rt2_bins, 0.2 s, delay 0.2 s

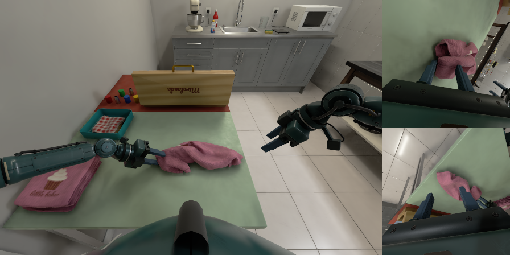R 437 -257 982, 22 36 -91, -82 56 3, 60. L 474 134 836, 27 -72 -64, 22 -61 76, 45. Base. Head 0 43. Camera 112 0 1349, 73 0 -68, 0 -100 0

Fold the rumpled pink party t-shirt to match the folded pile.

0 128 128 128 128 128 128 115 129 127 128 128 128 128 165 128 128 128 128 128
